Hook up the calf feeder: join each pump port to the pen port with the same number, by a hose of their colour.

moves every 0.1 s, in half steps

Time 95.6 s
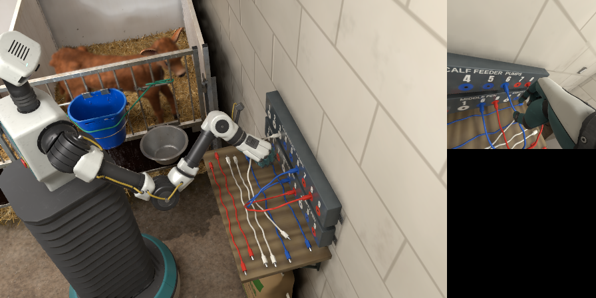C548 R527769476525597506588480457011t515528624i515565626m507543574r490540566l478539559e439778453

R501508448474472503500
R501514450472474503500
R501516452472474503500
R500520456472474505500
R502524460472474505500
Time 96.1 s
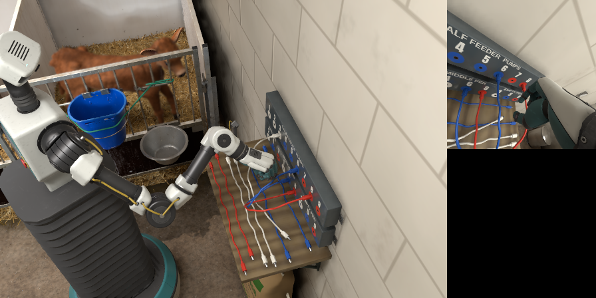C548 R528774462522597486596476488011t515528624i515565626m507543574r490540566l478539559e438777436

R502532464472474505500
R502540470472474505500
R503546478472472503500
R503550488474472503500
R502552496476470503500
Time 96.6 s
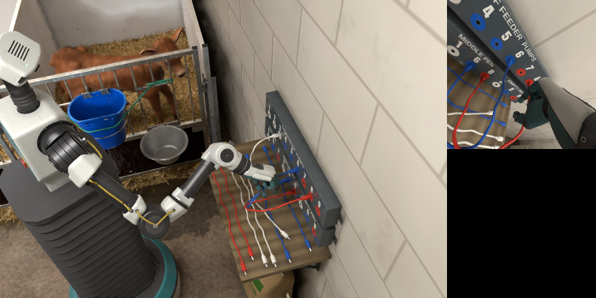C548 R529785455524592469597480516011t515528624i515565626m507543574r490540566l478539559e434778426

R504554502476470501500
R504556502476470501500
R504556502474470499500
R506554500474470499500
R508554498472472499500
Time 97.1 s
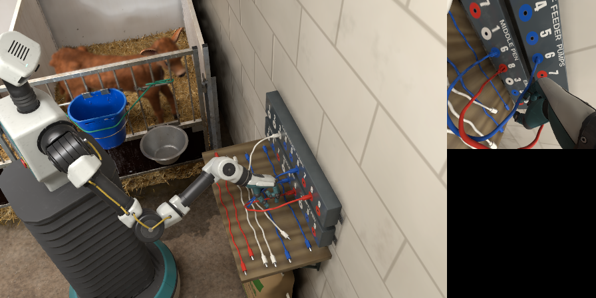C548 R532800454534584457589487545011t515528624i515565626m507543574r490540566l478539559e428783425

R510554495472472499500
R513556489472472497500
R521560477472474497500
R530566468474476497500
R534560464482484497500
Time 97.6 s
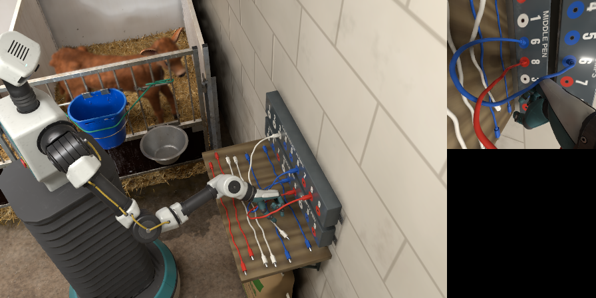C548 R538815449546571447576499565011t515528624i515565626m507543574r490540566l478539559e425785426

R530548466490492499500
R521530475496496500500
R513518485
R504506492
hold
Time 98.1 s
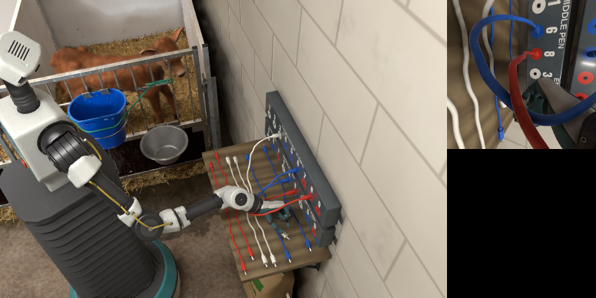C548 R542822444548570447574500567011t515528624i515565626m507543574r490540566l478539559e427785428

hold
R510506493502502500500t500498500i500502500
R525518483504502502500
R533524480506500504500i500502500
R529524481506500504500
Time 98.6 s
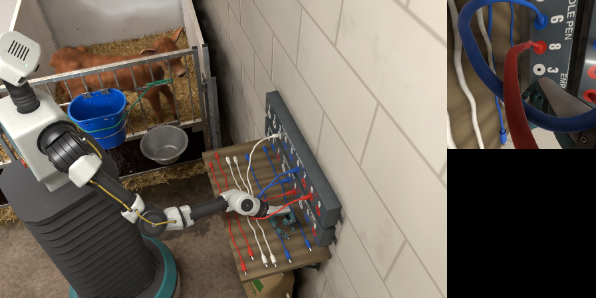C548 R548826440546572448575500566013t515526624i515567626m507543574r490540566l478539559e430783431

R517528489
R504530496
R498520500
R498504500
R504496506
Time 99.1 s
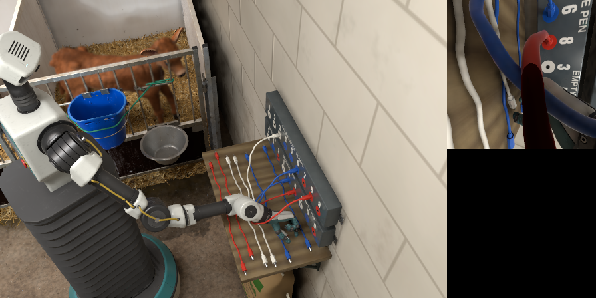C548 R549832439545573449575500566014t515526624i515567626m507543574r490540566l478539559e433782435

R509496513
R513496517
R513494515t500502500i500498500
R504484506t501507499i501493499m500500499r500500499
R494472500t501513497i501487497m500500497r500500497l501500498
